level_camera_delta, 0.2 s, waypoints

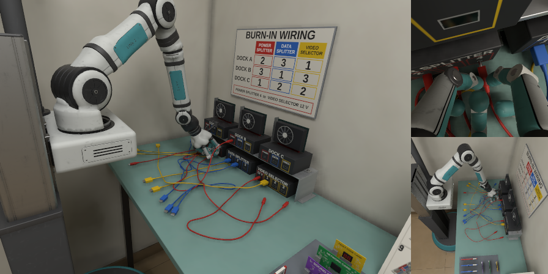R 60 490 1036, 55 81 20, -40 47 -78, 19, tips 0 -4 140, 18 4 141, 16 22 108, 12 -17 93, -25 -9 109. Base. Camera 1305, 2 36 93, 100 -6 0

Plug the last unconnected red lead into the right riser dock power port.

R503498502500500500499t500508493i483493492m500500500r500500500l500501500 B501500500
